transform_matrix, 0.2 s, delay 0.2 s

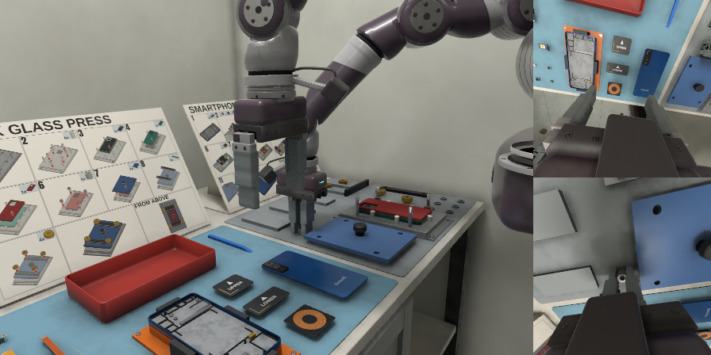R 490 86 14, 1 0 -100, -100 -2 -1, 16. L 369 308 174, 1 0 -100, 2 -100 0, 88. Base. Camera 38 686 322, 65 -72 -25, -75 -66 -4
right matrix: 0.017 -1.000 0.006 0.490 -1.000 -0.017 0.003 0.086 -0.003 -0.006 -1.000 0.014; gripper: 0.016
left matrix: 1.000 0.019 0.010 0.369 0.019 -1.000 -0.001 0.308 0.010 0.001 -1.000 0.174; gripper: 0.088
base: 0.000 0.000 0.000

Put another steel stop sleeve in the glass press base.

right matrix: 0.017 -1.000 0.005 0.490 -1.000 -0.017 0.011 0.086 -0.010 -0.005 -1.000 0.018; gripper: 0.010
left matrix: 1.000 0.020 0.011 0.369 0.020 -1.000 -0.002 0.308 0.011 0.002 -1.000 0.174
